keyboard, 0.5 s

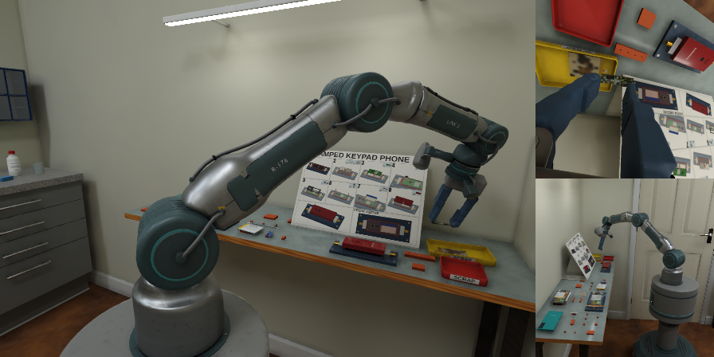R 475 282 802, -15 94 32, -90 -26 35, 37. Base. Camera 405, 0 22 98, 100 -1 0

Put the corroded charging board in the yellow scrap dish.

> a1 x3 B 0 -52 -0.1
